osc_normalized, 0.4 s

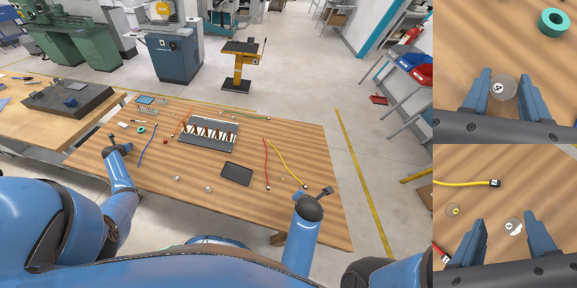R 368 -357 108, 46 -43 -78, -68 -74 0, 52. L 599 663 19, 69 30 -66, 40 -92 0, 39. Base. Head 8 52. Camera 105 10 766, 62 8 -78, 14 -99 0

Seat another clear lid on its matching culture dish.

[0.000, 0.000, 0.000, 0.000, 0.000, 0.000, -0.12, -0.001, -0.012, 0.164, 0.000, 0.000, 0.000, 0.26, 0.000, 0.000, 0.000, 0.000, 0.000]
